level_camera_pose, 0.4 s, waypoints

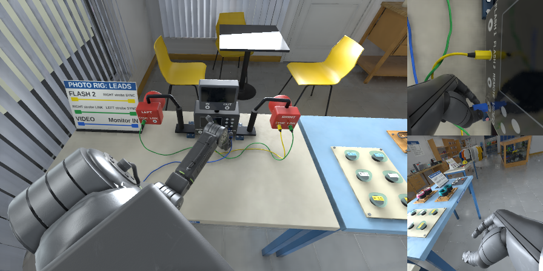R 476 507 -106, 1 63 78, 97 17 -15, 16, tips 12 20 105, 13 60 105, 5 37 62, -8 33 56, -18 33 49. L 120 631 546, 69 33 65, 34 -93 11, 1, tips 10 -31 104, 13 -51 106, 6 -38 53, -8 -36 47, -18 -35 43. Base. Head 44 49. Camera 687, 0 75 66, 100 0 0
R619627224501563578597517485016t500500500i500500500m500500500r500500500l500500500 L530658387569533565534407511001t500500500i500500500m500500500r500500500l500500500 B500500500 E500500

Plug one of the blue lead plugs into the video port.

R619627224501563578597517484015l499500499 L531657389569532565534407510000t506473487i506530485r499500500l501501501
